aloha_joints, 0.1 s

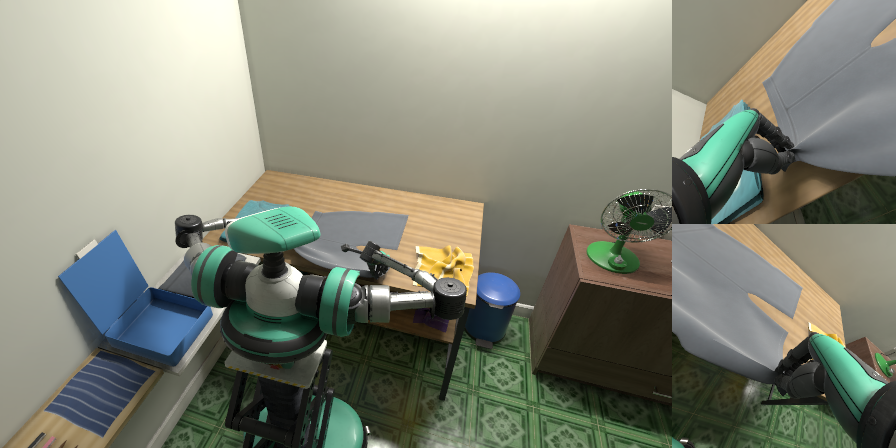R joints 105 78 -105 139 49 -72 76, 425 -225 118, 0 0 -100, 99 -11 0, 0, tips 15 39 124, 20 52 126, 4 51 125, -12 47 122, -28 49 110. L joints 96 54 -100 106 54 -57 60, 564 181 75, -1 0 -100, -100 8 1, 1, tips 16 -37 125, 22 -53 126, 5 -54 126, -13 -48 122, -28 -49 109. Torso joints 233. Base. Camera -688 -430 1238, 75 24 -61, 28 -96 -3
[1.668, 0.946, -1.746, 1.851, 0.937, -0.997, 1.053, 0.01, 0.016, -0.037, 0.125, 0.022, -0.053, 0.126, 0.005, -0.054, 0.126, -0.013, -0.048, 0.122, -0.028, -0.049, 0.109, 1.826, 1.356, -1.832, 2.432, 0.850, -1.254, 1.329, 0.00, 0.015, 0.039, 0.124, 0.020, 0.052, 0.126, 0.004, 0.051, 0.125, -0.012, 0.047, 0.122, -0.028, 0.049, 0.110, 0.233, 0.000, 0.000, 0.000]

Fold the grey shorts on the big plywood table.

[1.679, 0.937, -1.734, 1.836, 0.961, -1.007, 1.032, 0.00, 0.020, -0.076, 0.105, 0.018, -0.030, 0.116, 0.005, -0.043, 0.120, -0.012, -0.046, 0.122, -0.028, -0.049, 0.109, 1.860, 1.341, -1.787, 2.403, 0.929, -1.275, 1.284, 0.00, 0.020, 0.075, 0.106, 0.019, 0.032, 0.117, 0.005, 0.042, 0.120, -0.012, 0.047, 0.122, -0.028, 0.050, 0.110, 0.233, 0.000, 0.000, 0.000]
